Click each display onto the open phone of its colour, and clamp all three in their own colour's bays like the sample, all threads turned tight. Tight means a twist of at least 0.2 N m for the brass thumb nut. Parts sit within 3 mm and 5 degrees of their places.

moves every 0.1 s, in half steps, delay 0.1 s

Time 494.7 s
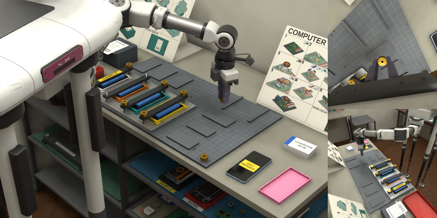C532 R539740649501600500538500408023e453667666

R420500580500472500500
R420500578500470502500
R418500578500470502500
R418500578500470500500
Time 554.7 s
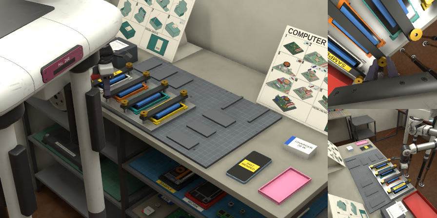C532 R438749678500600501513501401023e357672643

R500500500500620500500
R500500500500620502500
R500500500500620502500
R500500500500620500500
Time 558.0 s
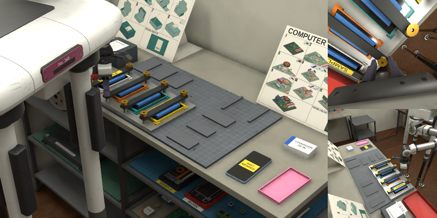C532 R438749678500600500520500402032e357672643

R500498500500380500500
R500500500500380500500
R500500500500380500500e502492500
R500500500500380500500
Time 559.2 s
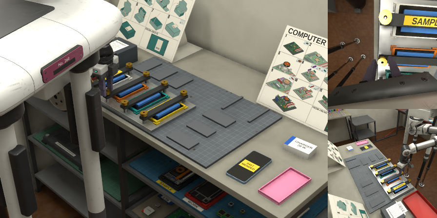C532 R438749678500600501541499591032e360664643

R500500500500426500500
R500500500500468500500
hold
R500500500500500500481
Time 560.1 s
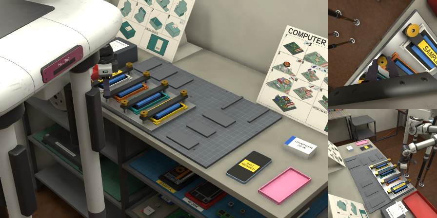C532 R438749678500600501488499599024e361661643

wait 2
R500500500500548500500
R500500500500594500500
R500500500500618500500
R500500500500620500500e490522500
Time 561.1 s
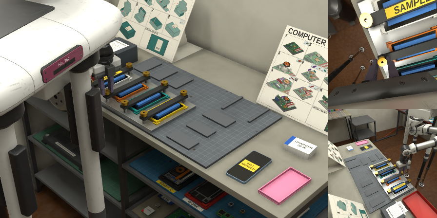C532 R438749678500600501590500543024e359667643

R500500500500620500500
R500500500500622500500
R500500500500622500500
R500500500500620500500
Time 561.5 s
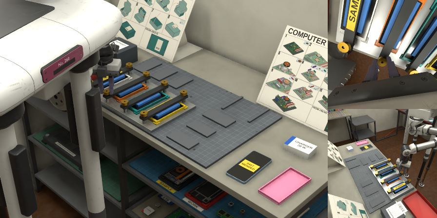C532 R438749678500600501596500472024e358669643

R500500500500620502500e499518504
R500500500500620502500
R500500500500620500500
R500500500500620500500
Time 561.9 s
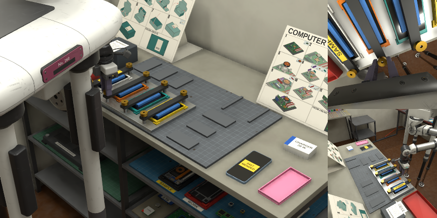C532 R438749678500600501543501410024e357672643

R502500500500622500500
R502500500500622500500
R502500500500620500500
R500500500500620500500
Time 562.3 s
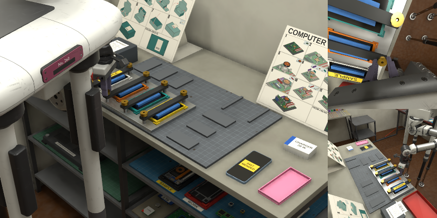C532 R438749678500600501462501408024e357674643

R500500500500620500500
R500500500500620500500
R500500498500620502500
R500500498500622502500
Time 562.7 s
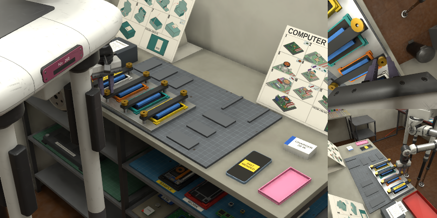C532 R438749678500600501406500466024e356675643

R500500498500622502500e498516501
R500500498500620502500
R500500500500620502500
R500500500500614502510
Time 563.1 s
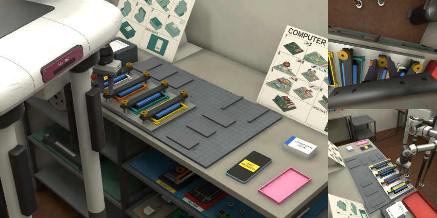C532 R438749678500600501412499547024e356678643

R500500500500574500508
R500500500500530500500
hold
R500500500500492502500
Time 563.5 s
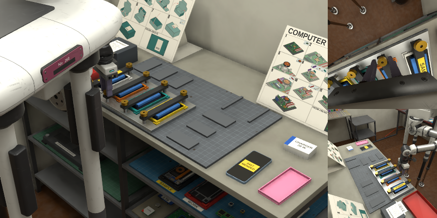C532 R438749678500600501449499586032e356678643

R500500500500454500500
R500500500500410500500
R500500500500386500500
R500500500500380500500
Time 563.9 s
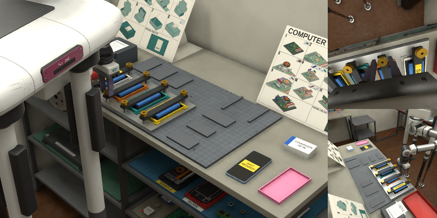C532 R438749678500600501419499559032e356677643

R500500500500380500500
R500500500500380500500
R500500500500380500500e500498500
R500500500500380500500
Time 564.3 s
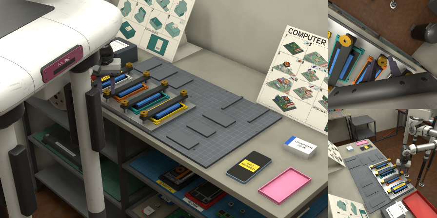C532 R438749678500600501400500490032e357676643

R500500500500380500500
R500500500500380500500
R500500500500380500500
R500500500500380500500
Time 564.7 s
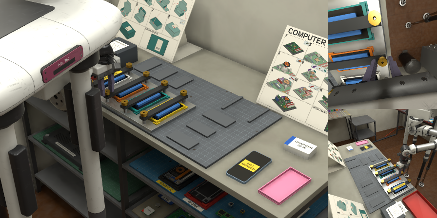C532 R438749678500600501449500414032e357674643

R500500500502380500500
R500500500502378500500e502496500
R500500500500380500500
R500500500500380498500
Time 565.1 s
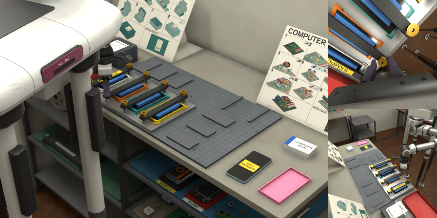C532 R438749678499600501531501405032e357672643

R500500500500380498500
R500500500500380500500
R500500500500380500500
R500500500500380500500
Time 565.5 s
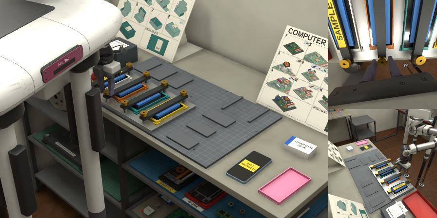C532 R438749678500600501586500449032e358670643

R498500500500380500500
R500498500500380500500e506492501
R500500500500380500500
R500500500500380500500
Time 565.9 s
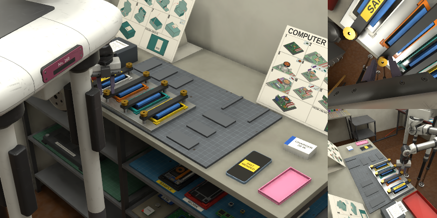C532 R438749678500600501592500540032e358667643

R500500500500378500500
R500500500500380500500
R500500500500380500500
R500500500500388500500
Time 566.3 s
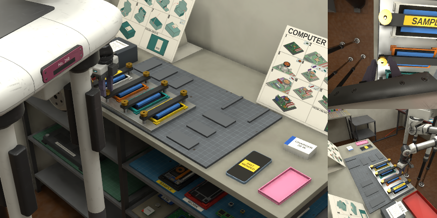C532 R438749678500600501532499595032e360663642

R500500500500426500500e504492501
R500500498500468500500
hold
R500500500500500500480
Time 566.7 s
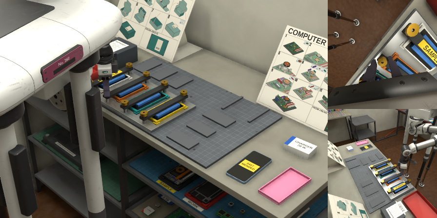C532 R438749678500600501489499599032e360662642

hold
hold
hold
hold
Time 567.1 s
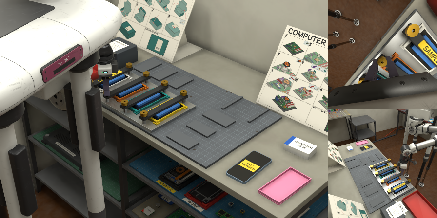C532 R438749678500600501489499599024e360662642

hold
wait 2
R500500500500542500500
R500500500500582500500
R500500500500604500500
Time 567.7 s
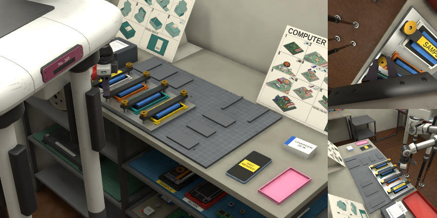C532 R438749678500600501515499599023e360663642

R500500500500606500500
R500500500500606500500
R500500500500606500500e496520501
R500500500500606500500
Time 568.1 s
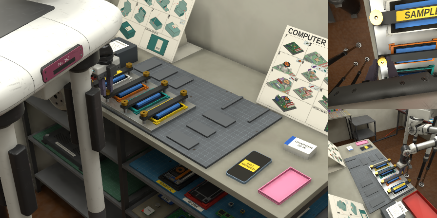C532 R438749678500600501571499570023e359665643

R500500500500606500500
R500500500500606500500
R500500500500606500500
R500500500500606500500
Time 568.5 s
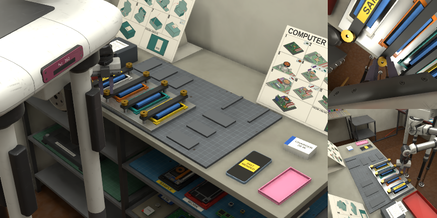C532 R438749678500600501600500504023e358668643

R500500500500606500500
R500500500500606500500
R500500500500606500500
R500500500500606500500
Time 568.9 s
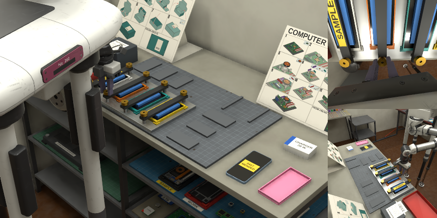C532 R438749678500600501576500435023e358670643

R500500500500604500500
R500500500500592500500
R500500500500578500500
R500500500500572500500
